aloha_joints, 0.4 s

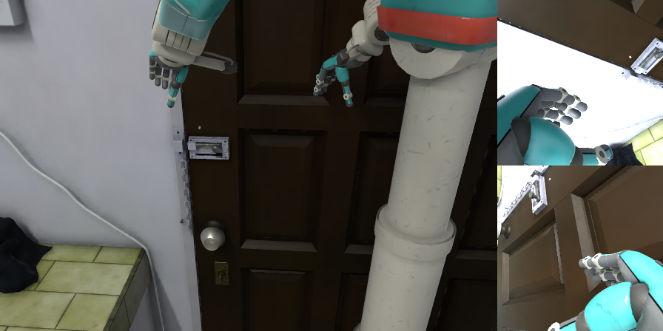R joints -9 13 -50 109 -29 -71 56, 208 -10 1278, 0 0 -100, 100 0 0, 63, tips 10 -8 81, 14 69 82, 3 70 83, -8 70 80, -19 69 68. L joints -28 60 -7 107 26 -15 12, 275 270 1324, 31 10 -94, -87 42 -24, 36, tips 10 -9 82, 14 -54 82, 3 -55 83, -8 -57 80, -18 -58 72. Torso joints 894. Camera -279 529 1523, 71 -52 -47, -59 -81 -1
[-0.487, 1.040, -0.127, 1.862, 0.448, -0.257, 0.201, 0.56, 0.010, -0.009, 0.082, 0.014, -0.054, 0.082, 0.003, -0.055, 0.083, -0.008, -0.057, 0.080, -0.018, -0.058, 0.072, -0.163, 0.224, -0.878, 1.908, -0.505, -1.241, 0.971, 1.00, 0.010, -0.008, 0.081, 0.014, 0.069, 0.082, 0.003, 0.070, 0.083, -0.008, 0.070, 0.080, -0.019, 0.069, 0.068, 0.894]

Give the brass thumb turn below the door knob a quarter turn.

[-0.351, 1.101, -0.341, 1.771, 0.310, 0.079, 0.020, 0.64, 0.010, -0.005, 0.082, 0.014, -0.056, 0.082, 0.003, -0.056, 0.083, -0.008, -0.057, 0.080, -0.018, -0.058, 0.072, -0.163, 0.224, -0.878, 1.907, -0.505, -1.241, 0.971, 1.00, 0.010, -0.008, 0.081, 0.014, 0.069, 0.082, 0.003, 0.070, 0.083, -0.008, 0.070, 0.080, -0.019, 0.069, 0.068, 0.894]
